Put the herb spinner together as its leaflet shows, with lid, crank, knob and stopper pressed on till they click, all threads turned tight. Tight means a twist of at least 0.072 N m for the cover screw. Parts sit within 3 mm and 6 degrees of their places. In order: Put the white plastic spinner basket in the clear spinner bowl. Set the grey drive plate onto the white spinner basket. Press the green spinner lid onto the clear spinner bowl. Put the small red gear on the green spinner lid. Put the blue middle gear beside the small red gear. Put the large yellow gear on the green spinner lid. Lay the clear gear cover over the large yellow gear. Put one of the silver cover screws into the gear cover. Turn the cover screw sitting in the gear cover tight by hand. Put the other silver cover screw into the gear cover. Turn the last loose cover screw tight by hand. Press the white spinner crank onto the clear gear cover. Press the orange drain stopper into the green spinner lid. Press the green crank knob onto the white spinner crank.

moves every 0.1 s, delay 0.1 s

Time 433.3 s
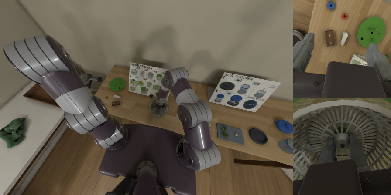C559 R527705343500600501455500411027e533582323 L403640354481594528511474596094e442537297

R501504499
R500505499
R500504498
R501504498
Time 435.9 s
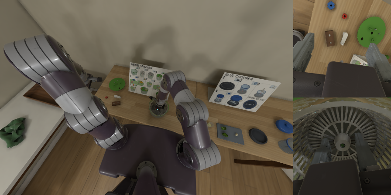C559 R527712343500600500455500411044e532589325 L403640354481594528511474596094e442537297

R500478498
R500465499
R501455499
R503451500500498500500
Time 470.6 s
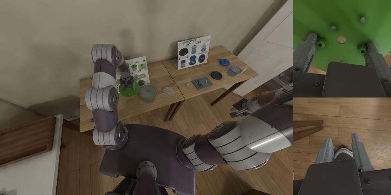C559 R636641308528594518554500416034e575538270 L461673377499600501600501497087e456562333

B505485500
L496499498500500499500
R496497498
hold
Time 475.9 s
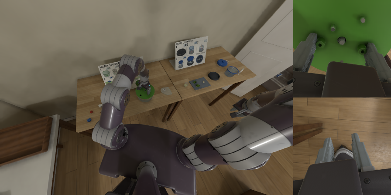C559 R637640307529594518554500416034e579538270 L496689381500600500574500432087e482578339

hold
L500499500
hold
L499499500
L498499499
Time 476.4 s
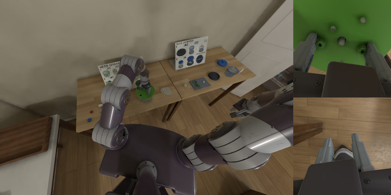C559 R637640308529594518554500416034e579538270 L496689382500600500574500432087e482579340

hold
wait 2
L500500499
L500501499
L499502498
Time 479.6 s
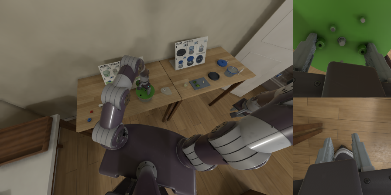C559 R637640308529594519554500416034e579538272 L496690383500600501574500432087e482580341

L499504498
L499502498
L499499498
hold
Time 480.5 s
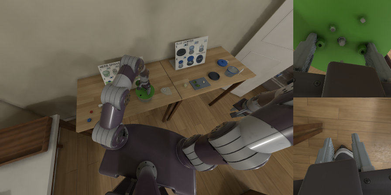C559 R637640308529594518554500416034e579538270 L496690381500600500574500432091e482579340

hold
L499497500
L499487500
L496477499500498500460
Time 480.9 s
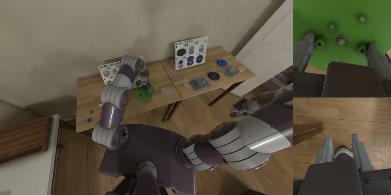C559 R637640308529594518554500416034e579538271 L496690381500600499574500432094e482579340

L485477494500493500460
L473483490500487499465
L461494486501481499500
L452503484501477500500
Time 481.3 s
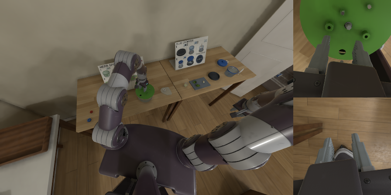C559 R637640308529594518554500416034e579538271 L490681379501600500580499441042e477571337

L449507482500476500500
L448508482500475500500
L449508482500474501500
L449507482500474501500
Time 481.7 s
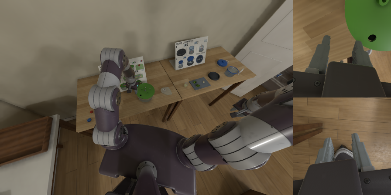C559 R637640308529594518554500416034e579538271 L469683372501600501596499473042e464567335

L449507481501475501500
L449508482501475501500
L449508482500475500500
L449508482500475500500
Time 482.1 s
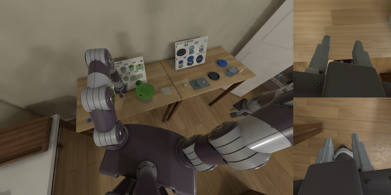C559 R637640308529594518554500416034e579538271 L446687365501600503599499512042e450567334

L448508481500474501500
L449508482500474501500
L449508482499474501500
L449508482499474501500
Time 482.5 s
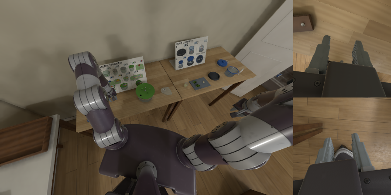C559 R637640308529594518554500416034e579538271 L424691357501600503587498549042e434570330

L449508482500474501500
L449508481499474500500
L449508482499475500500
L449508482499475501500
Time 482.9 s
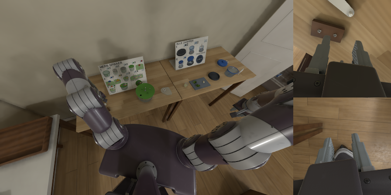C559 R637640308529594518554500416034e579538271 L402694350501600502561498579042e419574325

L449508482499474501500
L451509483500475501500
L461514486500480501500
L472519490499486501500
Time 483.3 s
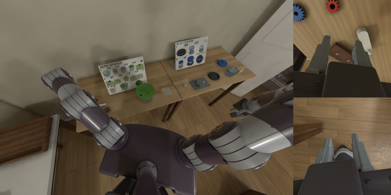C559 R637640308529594518554500416034e580538271 L380698342501600501527499596042e406581318

L485521494499493501500
L494520498500497501500
L499512499
hold
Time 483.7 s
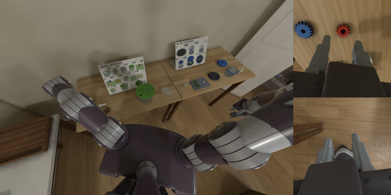C559 R637640308529594518554500416034e580538271 L372707340501600500513500599042e401591317

hold
hold
hold
hold
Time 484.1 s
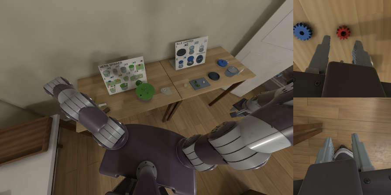C559 R637640308529594518554500416034e580538271 L372708339500600500513500599042e400592317

L499508500
L498516500500501500500
L498518500
L499514500
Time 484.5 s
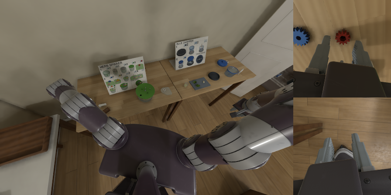C559 R637640308529594518554500416034e580538271 L371712340500600500513500599042e400595317

L501507499
L501501499
hold
L501499499501500500460
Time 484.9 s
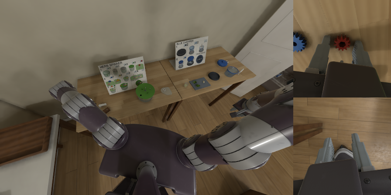C559 R637640308529594518554500416034e580538271 L371716340500600500514500599042e399599318

L501499499501500500460
L500499499500500500460
hold
hold
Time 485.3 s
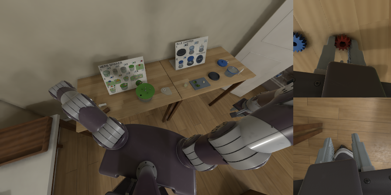C559 R637640308529594518554500416034e580538271 L371716340500600501514499599026e399599318

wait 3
L502498499
hold
L501499499
hold
hold
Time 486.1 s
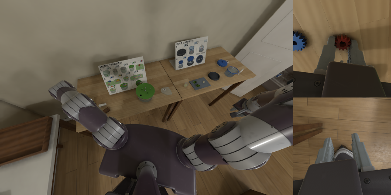C559 R637640308529594518554500416034e580538271 L371716340500600501514499599026e399599318

L502487500
L506475501500501500500
L519473505500505500500
L532476510500508500500
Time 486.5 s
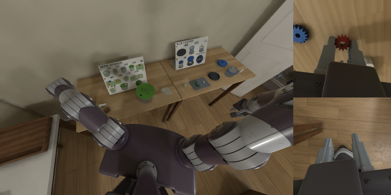C559 R637640308529594518554500416034e580538271 L374709340500600501515499599026e401594318

L542481513500511500500
L549485516500512500500
L552487517501513500500
L552487516501513499500
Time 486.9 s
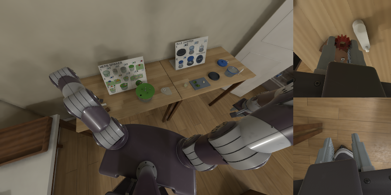C559 R637640308529594518554500416034e580538271 L392702347499600501531499595026e411583323

L551487516501513499500
L551487516501513499500
L550488516500513499500
L551488516500513499500
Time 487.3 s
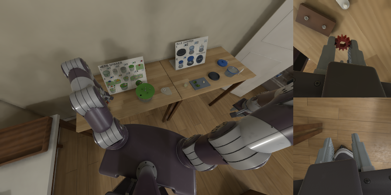C559 R637640308529594518554500416034e579538271 L412697353499600502547498588026e425575329

L552488516500513499500
L551487517501512499500
L551487517501512499500
L551488516500513499500
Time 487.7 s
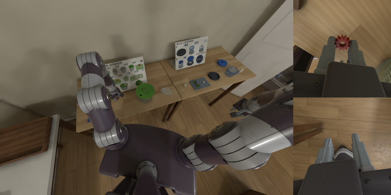C559 R637640308529594518554500416034e579538271 L437691362499600503565498576026e442570333

L551488516499513499500
L550487517500512499500
L550487517500512499500
L550488516499512499500
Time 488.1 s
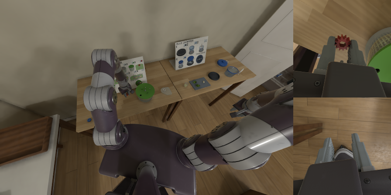C559 R637640308529594518554500416034e579538271 L459686369499600502578499562026e457568335

L551488516499512499500
L551488517500512499500
L551488517500513499500
L548489516499512499500
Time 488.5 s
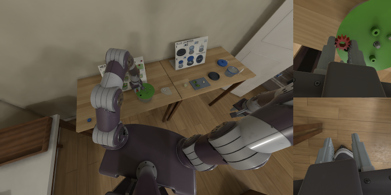C559 R637640308529594518554500416034e579538271 L482681376500600501588500547026e471568335

L539498513499510499500
L527508509500507499500
L515515505
L506518501500501499500
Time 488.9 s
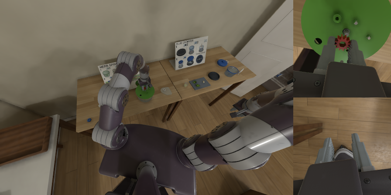C559 R637640308529594518554500416034e579538271 L497681381500600500594500535026e480572337

L501512500
hold
hold
hold
hold
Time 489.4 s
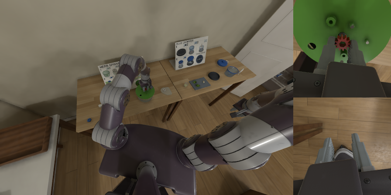C559 R637640308529594518554500416034e579538271 L498686382501600499594500535026e482577338

hold
L497499499
hold
hold
hold
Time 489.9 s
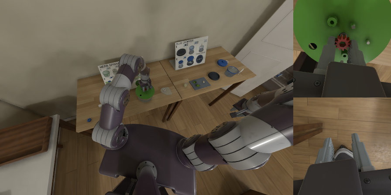C559 R637640308529594518554500416034e579538270 L498686381501600499594500535026e482576338

L500501500
L500503500
L500504500
L499505499
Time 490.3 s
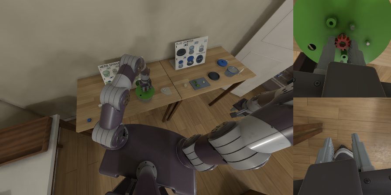C559 R637640308529594518554500416034e579538271 L498687382500600499594500535026e482577339

L499505499
L499505499
L499505499
L499504499
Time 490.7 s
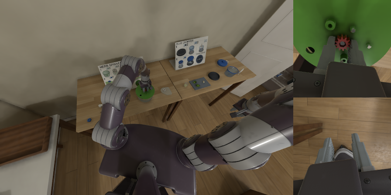C559 R637640308529594518554500416034e579538271 L498689382500600499594500535026e482579339

L499503499
hold
hold
L499502499500500500500
hold
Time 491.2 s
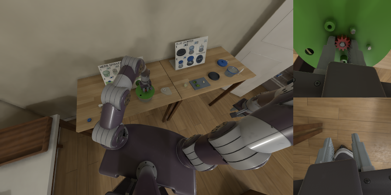C559 R637640308529594518554500416034e579538271 L498690382501600500594499535026e482580340

L499499499
hold
hold
hold
hold
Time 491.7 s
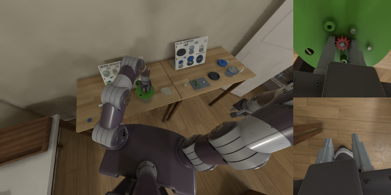C559 R637640308529594518554500416034e579538270 L498690382500600500594500535026e482580339

hold
L499500499500500500510
L499500499500500500508
hold
hold
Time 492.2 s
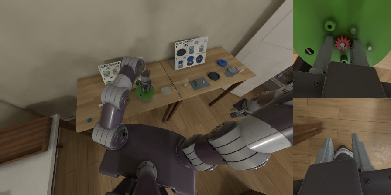C559 R637640308529594518554500416034e579538271 L498690382500600500594500535034e482580340

L499496499
L498485499
L495476498500499500517
L485477492500498500500
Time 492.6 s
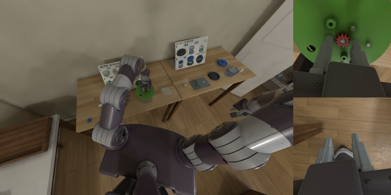C559 R637640308529594518554500416034e579538270 L498686382500600500594500535036e482578339

L473483486500497500500
L462494481500495500500
L454503478500494500500
L451507477499493500500
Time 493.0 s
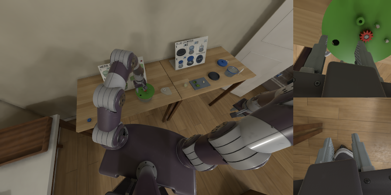C559 R637640308529594518554500416034e579538271 L484681375501600501591499540051e475569335

L451507476499493500500
L451507476500493501500
L451507476500493501500
L452507476500493500500
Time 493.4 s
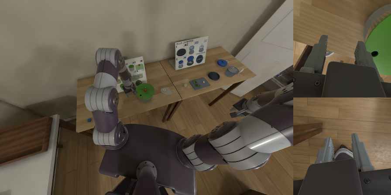C559 R637640308529594518554500416034e579538271 L466684367501600500587499549051e463566333

L452507476500493501500
L451507475500493501500
L451507475499493501500
L451507476499492501500
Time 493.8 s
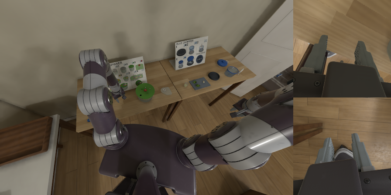C559 R637640308529594518554500416034e579538271 L442688355501600501581499559051e448566331

L451508476500492501500
L451508476500492501500
L451507476500492501500
L451507476500492501500
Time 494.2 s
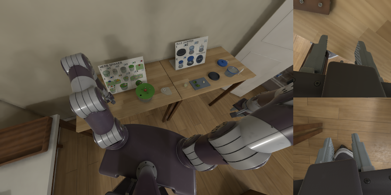C559 R637640308529594518554500416034e579538271 L421691345501600501573499568051e432568326

L452507476500491501500
L451507476500491501500
L451507476499491501500
L451508476499491501500
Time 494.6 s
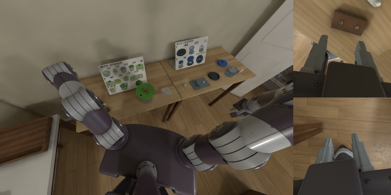C559 R637640308529594518554500416034e580538271 L399695335502600501563498577051e417571318

L451508477500491501500
L452507477500492502500
L455509477499492502500
L463514482499493501500
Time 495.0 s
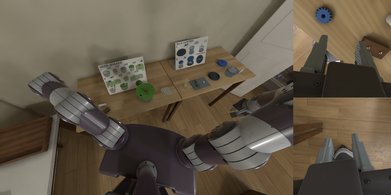C559 R637640308529594518554500416034e580538271 L378698325501600501553499585051e404577310

L476519488500495501500
L487521494
L495519497
L499511499
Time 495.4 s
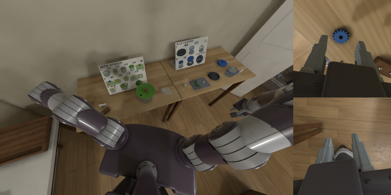C559 R637640308529594518554500416034e580538271 L369707321501600501548499588051e397586306

hold
hold
hold
hold
hold
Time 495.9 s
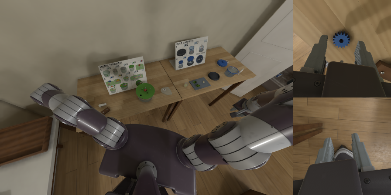C559 R637640308529594518554500416034e580538271 L369708321500600501548500588051e396589306

L501500500
hold
L501499499
hold
L501499499
L501501500
L500508500
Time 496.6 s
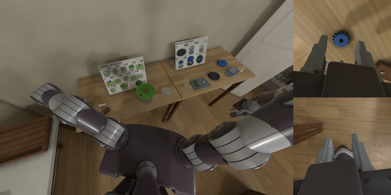C559 R637640308529594518554500416034e580538271 L369708321500600501548500588051e396589306

L500515499
L500516499500501500500
L500513499
L501506499
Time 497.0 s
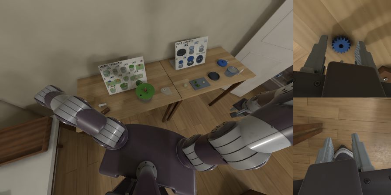C559 R637640308529594518554500416034e580538271 L369714321500600500548500588051e395594306

hold
hold
L501499499500500500460
L500499500500500500460
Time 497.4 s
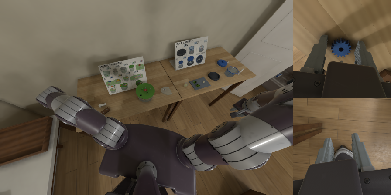C559 R637640308529594518554500416034e580538271 L369716321500600500548500588051e395596306

L500499500500500500464
hold
hold
hold
L502487500
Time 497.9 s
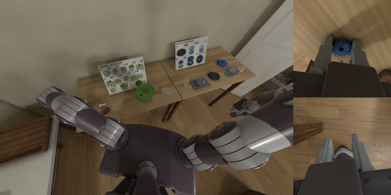C559 R637640308529594518554500416034e580538271 L369716321500600500548500587034e395596306

L506476502500502500500
L518474509500507500500
L530476516500512500500
L540481522500516500500
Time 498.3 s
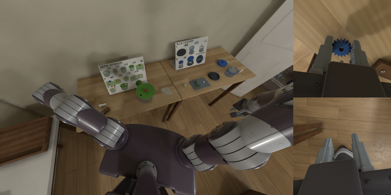C559 R637640308529594518554500416034e580538271 L373708323500600500553500585034e398588308

L546486524500518499500
L547488525500519499500
L548489526500519499500
L548489526500520499500
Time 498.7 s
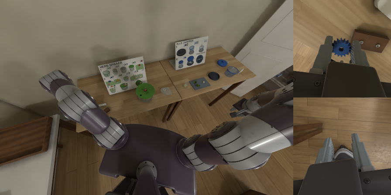C559 R637640308529594518554500416034e579538271 L391701333499600500573501569034e409579317

L548488526501520499500
L548488526501519499500
L548488525500518499500
L547489525500518499500
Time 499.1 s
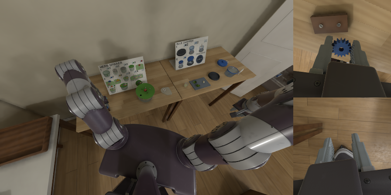C559 R637640308529594518554500416034e579538271 L410697343499600500588501547034e425574326

L547489526500518499500
L548488526500518499500
L547488526501518499500
L547489526501517498500
